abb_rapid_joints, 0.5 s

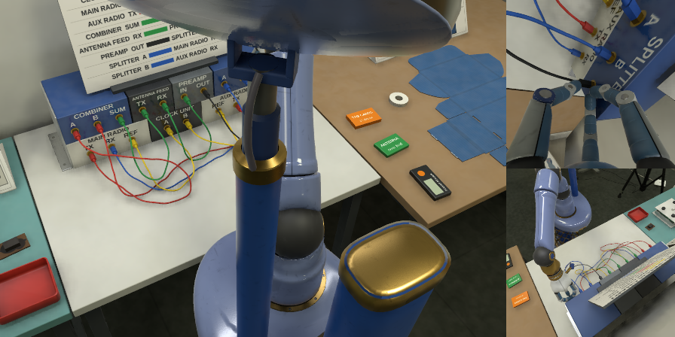R joints 25 39 -9 79 29 42 -49, 639 -276 156, 44 0 -90, 90 0 44, 10, tips 0 -25 149, 7 3 144, -6 3 144. Torso joints 505. Base. Camera -390 350 1024, 59 -34 -73, -49 -87 2
MoveAbsJ [25.0,39.5,-8.7,79.1,28.6,41.9,-48.8], vmax, fine, tool0;
g_MoveTo 10.2;
Set_thumb [0.0,-25.1,149.3];
Set_index [7.2,2.7,144.3];
Set_middle [-6.0,2.8,144.4];
Set_torso [504.9];
Set_base [0.0,0.0,0.0];

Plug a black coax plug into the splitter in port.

MoveAbsJ [28.7,28.3,-7.6,91.7,29.5,40.7,-53.9], vmax, fine, tool0;
g_MoveTo 59.2;
Set_thumb [0.0,-37.9,146.8];
Set_index [32.8,18.3,146.8];
Set_middle [-32.2,19.1,146.8];
Set_base [0.4,-0.1,0.0];
